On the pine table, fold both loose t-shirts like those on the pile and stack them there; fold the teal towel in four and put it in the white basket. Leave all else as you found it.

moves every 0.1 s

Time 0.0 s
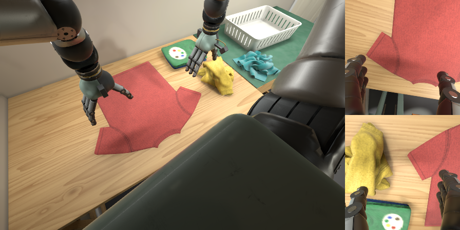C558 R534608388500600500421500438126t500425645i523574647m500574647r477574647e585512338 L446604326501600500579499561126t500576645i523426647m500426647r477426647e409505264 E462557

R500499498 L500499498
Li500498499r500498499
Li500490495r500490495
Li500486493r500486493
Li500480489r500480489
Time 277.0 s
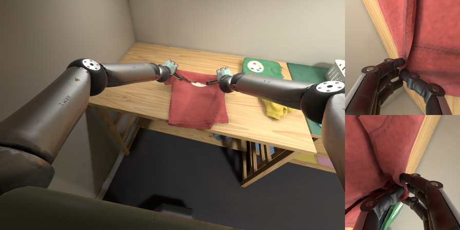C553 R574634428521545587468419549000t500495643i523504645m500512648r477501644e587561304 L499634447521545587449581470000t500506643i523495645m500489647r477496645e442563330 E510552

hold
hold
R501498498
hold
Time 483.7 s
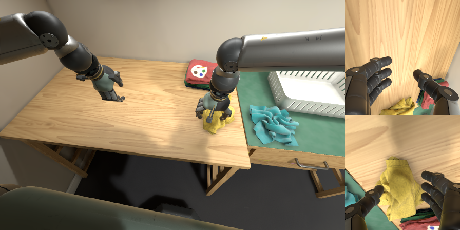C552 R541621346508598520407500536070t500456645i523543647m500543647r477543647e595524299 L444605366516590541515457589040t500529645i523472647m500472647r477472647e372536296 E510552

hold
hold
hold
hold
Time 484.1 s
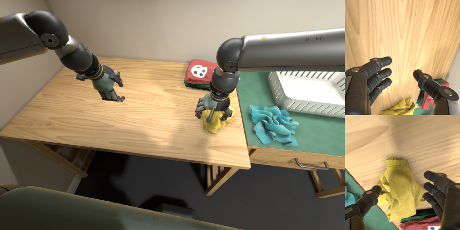C552 R541621346508598520407500536079t500451645i523547647m500547647r477547647e595524298 L444605366515590541515457589040t500529645i523472647m500472647r477472647e372536296 E510552

hold
R501499499 L502499500
L503499500
hold
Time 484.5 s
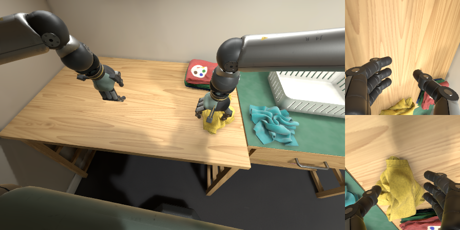C552 R541621346508598520407500536079t500451645i523547647m500547647r477547647e595524298 L444605366515590541514457589040t500529645i523472647m500472647r477472647e373536297 E510552

hold
hold
R501501498499496499500
R501502498499491498500t500501500i500499500m500499500r500499500
R501502497499488498500
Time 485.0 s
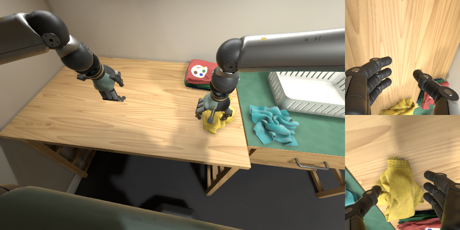C552 R541622346508598519405502530079t500451645i523547647m500547647r477547647e594524299 L444605366515590541515457589040t500529645i523472647m500472647r477472647e373536297 E510552

R501501496499488498500
R501502496499487498500t500503500
R501502496498487498500t500507500i500497500m500497500r500497500
R501502496498487498500t500499500i500500499m500500499r500500499
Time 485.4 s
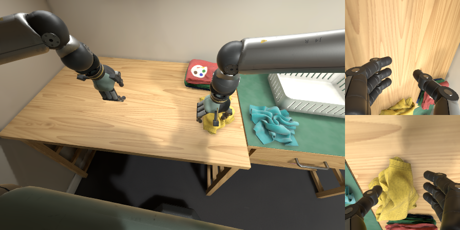C552 R541623345507598519401505513077t500453645i523547647m500547647r477547647e595524298 L444605366515590541515457589040t500529645i523472647m500472647r477472647e373536297 E510552

R501502496499486498500t500502500i500498500m500498500r500498500
R501502496499485498500t500499500e499497499
R501501496498485498500t500502500m500498500
R501501495498484497500t500506500i500497500m500497500r500497500
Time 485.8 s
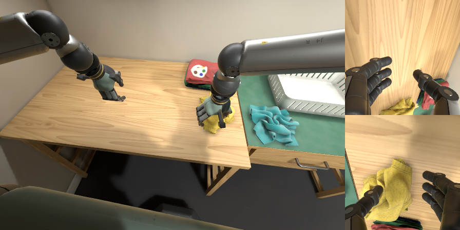C552 R541624344507598518401508491073t500454645i523545647m500545647r477545647e595522298 L444605366515590541515457589040t500529645i523472647m500472647r477472647e373536297 E510552

R501502496498484497500t500502500m500497500r500497500
R501502496498484497500t500502500r500498500
R501502495498483498500t500506499i500496500m500496500r500496500
R501503495498483498500t500500499i500499500m500499500r500499500
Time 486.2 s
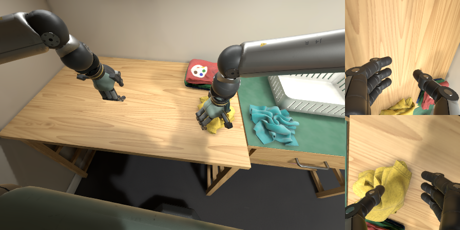C552 R541625342506598516408512463066t500458645i523542647m500542647r477542647e595522298 L444605366515590541515457589040t500529645i523472647m500472647r477472647e373536297 E510552

R502503496499483497500t500504500i500498500m500498500r500498500
R501503496499483497500t500499500i500498500r500498500e495496501
R501504496498483497500t500501500m500498500
R501504496498483497500t500502500i500499500m500499500r500499500
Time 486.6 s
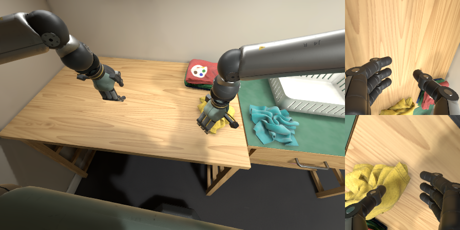C552 R541627341507599516421515440063t500460645i523540647m500540647r477540647e593521298 L444605366515590541515457589040t500529645i523472647m500472647r477472647e373536297 E510552

R501504497498484498500t500506500i500498500m500497500r500498500
R501504498498484498500t500500501i500499500m500499500r500499500
R502505498498485498500t500504500i500497500m500497500r500497500
R502506498499485498500t500499500
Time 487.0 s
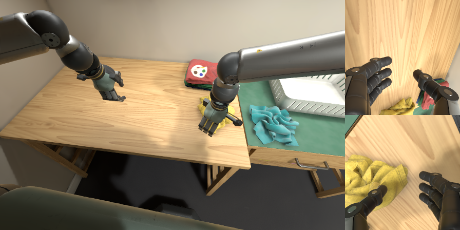C552 R541629340507599514436515424059t500462645i523539647m500539647r477539647e593521298 L444605366515590541515457589040t500529645i523472647m500472647r477472647e373536297 E510552

R501506498499486498500
R501507498499489498500t500499500r500498500
R501509499499493499500i500499500m500499500r500499500
R501514499498496500500
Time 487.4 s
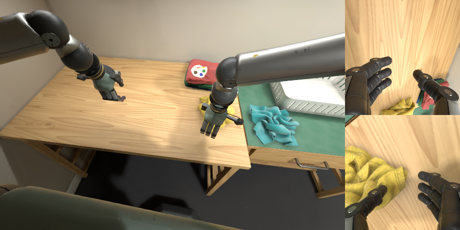C552 R542632340507599514452515414057t500462645i523537647m500537647r477537647e592522299 L444605366515590541515457589040t500529645i523472647m500472647r477472647e373536297 E510552

R502518500
R502521501499500501500e495513506
R502520501499500501500
R501512500
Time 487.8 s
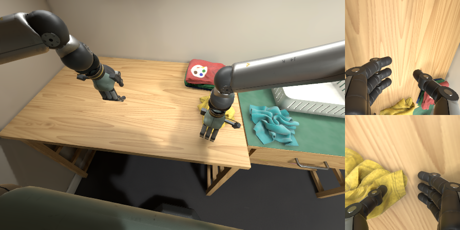C552 R542642340506599511454513412056t500462645i523536647m500536647r477536647e590527301 L444605366515590541515457589040t500529645i523472647m500472647r477472647e373536297 E510552

hold
hold
hold
R501501499499500500500
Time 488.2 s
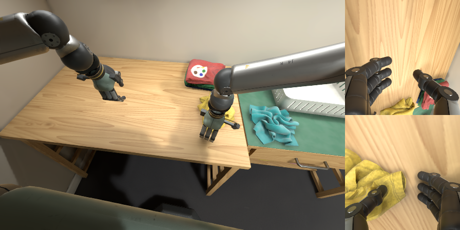C552 R542643340506599511454513412056t500462645i523536647m500536647r477536646e591528302 L444605366515590541515457589040t500529645i523472647m500472647r477472647e373536297 E510552

R501502499497500502500
R501503499495500503500
R501502499496500502500t500501500
Rt500502500i500498500m500498500r500498500
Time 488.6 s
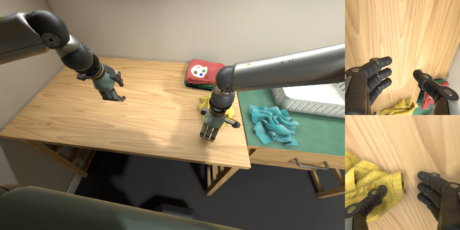C552 R542643341503600506454507411056t500462645i523536647m500536647r477536647e591529302 L444605366515590541515457589040t500529645i523472647m500472647r477472647e373536297 E510552

R501502499i500499500m500499500r500499500
R501502500t500506500i500497500m500497500r500497500
R502502501500500500500t500503500
R502502501t500505500i500495500m500495500r500495500
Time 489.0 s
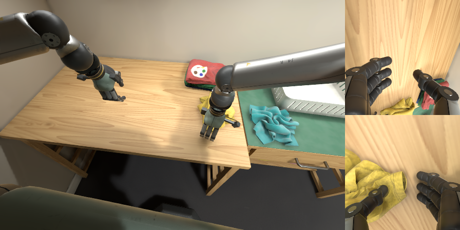C552 R543643341504600507454508411052t500465644i523534647m500534647r477534647e591529302 L444605366515590541515457589040t500529645i523472647m500472647r477472647e373536297 E510552

R502502500t500505500i500495500m500495500r500495500
R502502501500500500500i500495500m500495500r500495500
R502502501t500504501i500495500m500495500r500495500
R502502500500500500500t500504501i500495500m500495500r500495500
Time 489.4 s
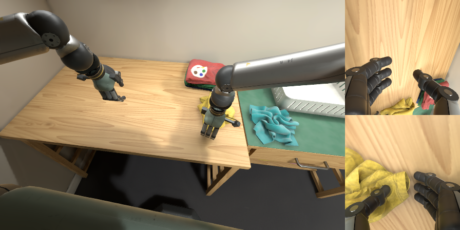C552 R543643342504600508454509412042t500469644i523529647m500528647r477529647e591529302 L444605366515590541515457589040t500529645i523472647m500472647r477472647e373536297 E510552

R502502500500500500500t500504501i500495500m500495500r500495500
R502502501500500500500t500504500i500495500m500495500r500495500
R502502501500500500500t500505500i500495500m500496500r500495500
R502502501501500500500t500504500i500495500m500495500r500495500
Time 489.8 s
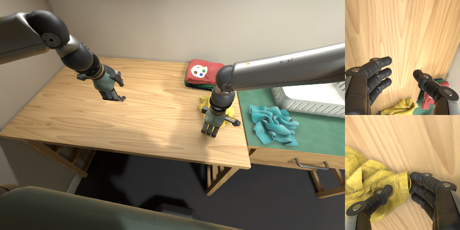C552 R544643343505599510454511412032t500473644i523523647m500523647r477523647e591529302 L444605366515590541515457589040t500529645i523472647m500472647r477472647e373536297 E510552

R502502501501500500500t500504501i500496500m500496500r500496500
R502502500501500499500t500504501i500495500m500495500r500495500
R502502501501500499500t500504501i500496500m500496500r500496500
R502502501501500499500t500504500i500495500m500495500r500495500
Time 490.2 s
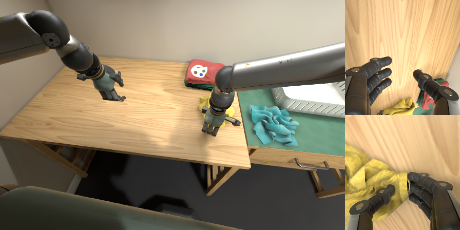C552 R544643345506599512454514412022t500478645i523518647m500518647r477518647e591529302 L444605366515590541515457589040t500529645i523472647m500472647r477472647e373536297 E510552

R502502501502500499500t500504500i500496500m500496500r500496500
R502502500502500499500t500504500i500495500m500495500r500495500
R502501501503500499500t500504501i500495500m500495500r500496500
R502502501504500498500i500495500m500494500r500495500
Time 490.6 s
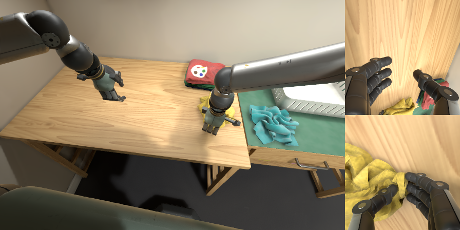C552 R545643345508598515455518413015t500482644i523514647m500514647r477514647e590529302 L444605366515590541515457589040t500529645i523472647m500472647r477472647e373536297 E510552

Rt500504501i500494500m500494500r500494500
R501501499t500504500i500494499m500494499
Rt500505500i500494499m500493499r500494499
Rt500501499i500494499m500493499r500494499
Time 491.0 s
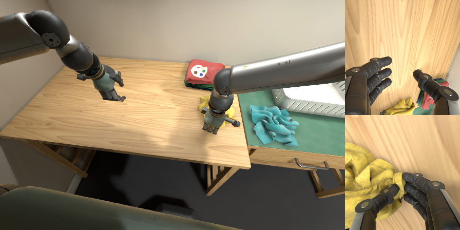C552 R545643346510598519455521413007t500485645i523508647m500509647r477508647e590528302 L444605366515590541515457589040t500529645i523472647m500472647r477472647e373536297 E510552

R501502499i500494500r500494500
Ri500494500m500493499r500495500
Rt500501500i500494500m500493499r500496500
Rt500506498i500497498m500496498r500498499
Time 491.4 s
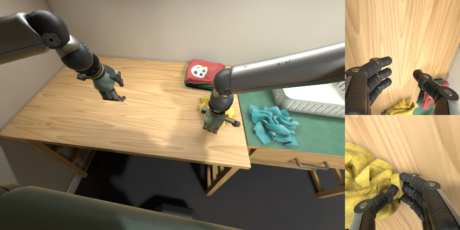C552 R545643346510598519455521413004t500483645i523504648m500505648r477502647e590528302 L444605366515590541515457589040t500529645i523472647m500472647r477472647e373536297 E510552

Rt500512496i500495497m500493497r500496498
Rt500517494i500493496m500491496r500494497
Ri500494497m500491496r500495497
hold
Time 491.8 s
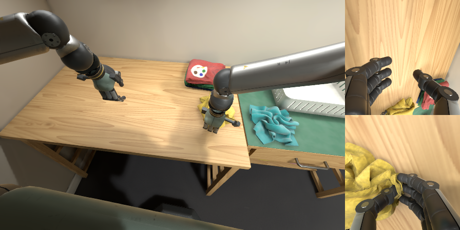C552 R545643346510598519455521413002t500486644i523500645m500505648r477499645e590528302 L444605366515590541515457589040t500529645i523472647m500472647r477472647e373536297 E510552

hold
hold
hold
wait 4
R500489498503499501500
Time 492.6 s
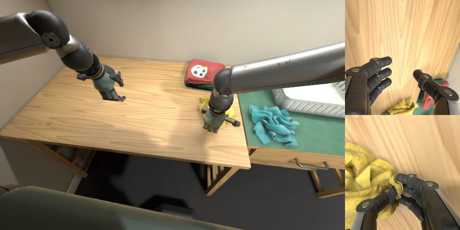C552 R545642346510598519455521413001t500487644i523498644m500506648r477497644e590528302 L444605366515590541515457589040t500529645i523472647m500472647r477472647e373536297 E510552

R499476498507497501500
R498468499509496500500
R498466498509496500500m500489495
R498466498508496500500
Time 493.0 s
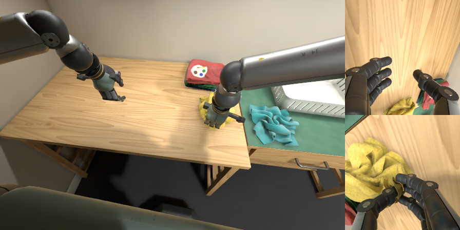C552 R544629346508594532460532414001t500489644i523497644m500507648r477497643e594521298 L444605366515590541515457589040t500529645i523472647m500472647r477472647e373536297 E510552

R497466499508496500500r500499500e506478488
R495464500507496501500e504478487
R495463500506496501500e504480487
R494463500506495501500e504481487
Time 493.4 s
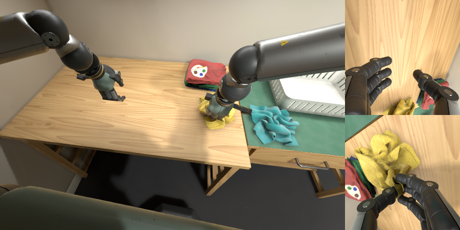C552 R542613346505591542465541416001t500489644i523497644m500507648r477496644e596511292 L444605366515590541515457589040t500529645i523472647m500472647r477472647e373536297 E510552

R491461501506495501500
R490459501505495501500
R489458502506494500500
R488458502506494500500
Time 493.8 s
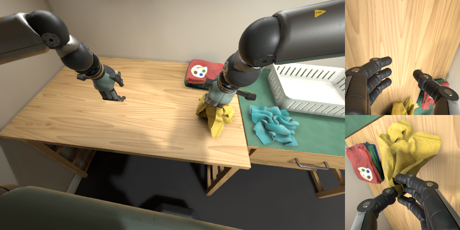C552 R537595348500586550472548417001t500489644i523497644m500507648r477496644e598502285 L444605366515590541515457589040t500529645i523472647m500472647r477472647e373536297 E510552

R487457502506494501500e500481484
R487455502506494501500
R487454503507494501500r500499500
R488454503507495501500
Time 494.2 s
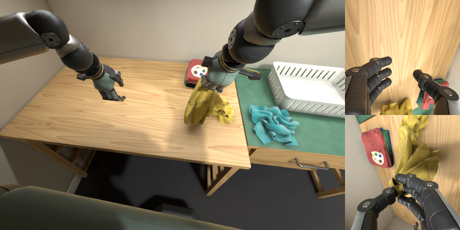C552 R530575350494581558479556420000t500489644i523497644m500507648r477496644e598494278 L444605366515590541515457589040t500529645i523472647m500472647r477472647e373536297 E510552

R489455502507496500500
R489455503507497500500e494483486
R488456503507497500500t500512495e493484486
R488456502508497499500e494486487
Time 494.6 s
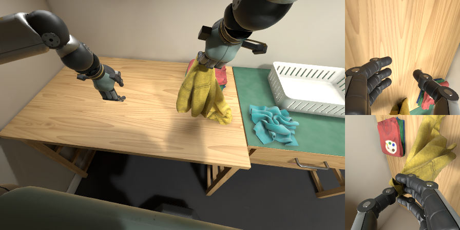C552 R526558351492575565483563424000t500489644i523497644m500507648r477495644e596487272 L444605366515590541515457589040t500529645i523472647m500472647r477472647e373536297 E510552

R490458502507497499500e494489489
R491460502507497500500i500498499m500487495e495490490
R491460503507497500500t500512494e495490490
R491461502506497500500e493490491
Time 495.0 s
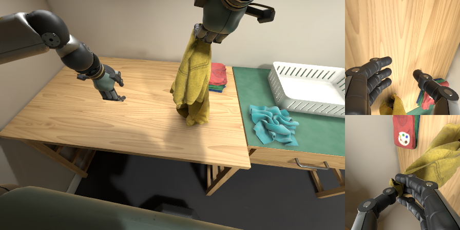C552 R520538353489568573487572431000t500490644i523497644m500508648r477495644e594482266 L444605366515590541515457589040t500529645i523472647m500472647r477472647e373536297 E510552

R490463502506497500500i500498500e493492492
R491465502506498500500e493493493
R492467502506498500500r500499500e493493494
R493468502506498500500
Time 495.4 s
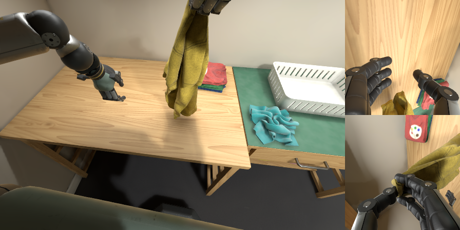C552 R516523355487561578490577437000t500490644i523496644m500508648r477495644e591478263 L444605366515590541515457589040t500529645i523472647m500472647r477472647e373536297 E510552

R493468501505498500500 L501499499
R493469501505498500500
R494472501505498499500
R497483500
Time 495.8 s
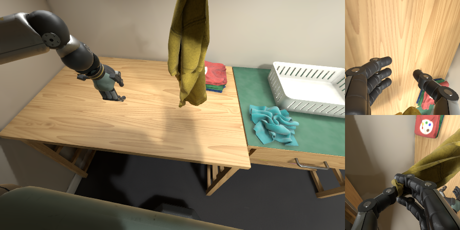C552 R513510356485556581492581442000t500490644i523495644m500508648r477494644e588476260 L444605366515590541515457589040t500529645i523472647m500472647r477472647e373536297 E510552

R500494499501499500500
R501498499
hold
hold
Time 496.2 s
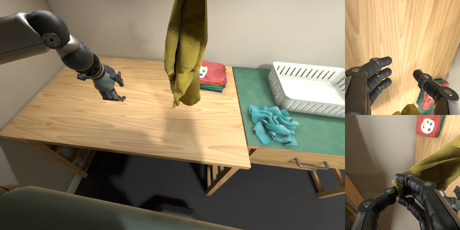C552 R513510356484556581493581442000t500490644i523495644m500508648r477494644e588476260 L444605366515590541515457589040t500529645i523472647m500472647r477472647e373536297 E510552

hold
E499498
E492483
E480460
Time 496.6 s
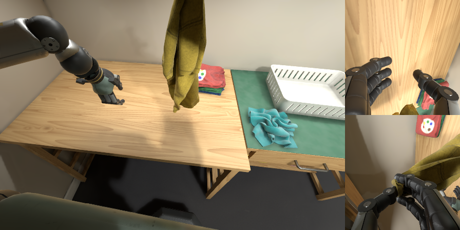C551 R512510356484556581493582442000t500490644i523495644m500508648r477494644e588476261 L443606365515590541514457589040t500529645i523472647m500472647r477472647e372536296 E509551

E470441
E470440
E480459
hold
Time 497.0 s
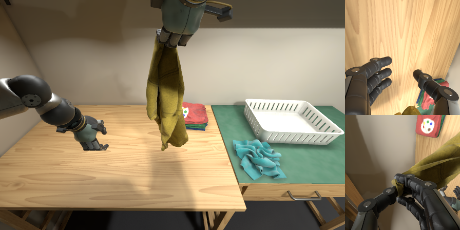C537 R496515353474556579500582442000t500490644i523495644m500508648r477494644e583481268 L427611355510590542503457590040t500529645i523472647m500472647r477472647e365541277 E502537

hold
hold
hold
hold
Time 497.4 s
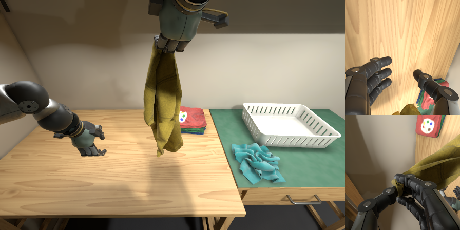C537 R495516353473556578501581442000t500490644i523495644m500508648r477494644e583482268 L426611354510590542502457590040t500529645i523472647m500472647r477472647e365542276 E502536

hold
hold
hold
hold
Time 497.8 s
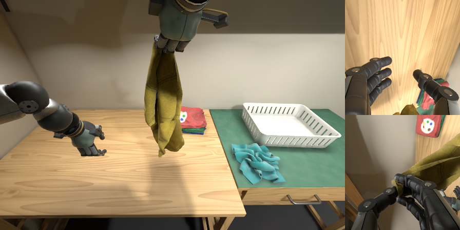C537 R495516353473556578501582442000t500490644i523495644m500508648r477494644e583482268 L426611354510590542502457590040t500529645i523472647m500472647r477472647e365542276 E502536

hold
hold
hold
hold
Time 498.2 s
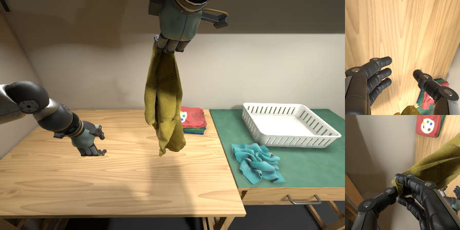C537 R495516353473556578501582442000t500490644i523495644m500508648r477494644e583482268 L426611354510590542502457590040t500529645i523472647m500472647r477472647e365542276 E502536

hold
hold
hold
hold
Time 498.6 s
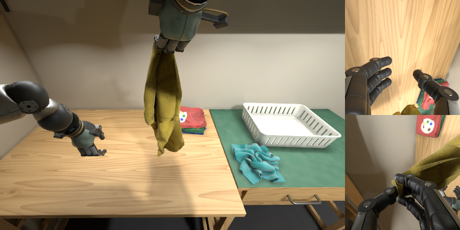C537 R495516353473556578501581442000t500490644i523495644m500508648r477494644e583482268 L426611354510590542502457590040t500529645i523472647m500472647r477472647e365542276 E502536

hold
hold
hold
hold
